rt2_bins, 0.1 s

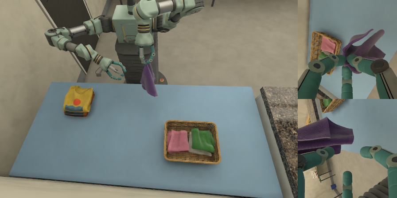R 465 -33 1044, 24 81 -54, -62 -30 -73, 50, tips 0 -33 146, 28 16 147, -29 17 147. L 499 134 1200, 47 0 -88, -62 -72 -33, 4, tips 0 8 146, 7 -6 147, -11 -7 145. Base. Camera 1082 250 1835, -49 -10 -87, -9 99 -7

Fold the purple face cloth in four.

0 133 134 131 132 127 131 165 128 128 128 128 128 128 128 128 128 128 128 128 128 128 128 186 128 128 128 128 128 128 128 128 128 128 128 128
